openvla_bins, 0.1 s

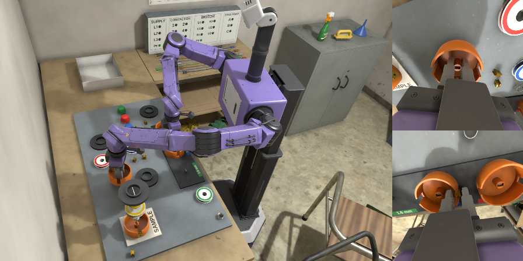R -117 34 1423, -9 73 68, -41 -65 64, 20. L -313 175 1242, -10 73 68, 3 -68 74, 17. Base. Camera 1078, 9 -73 -68

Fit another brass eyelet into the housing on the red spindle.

115 121 126 127 133 133 54 150 124 131 128 122 123 0 128 128 128
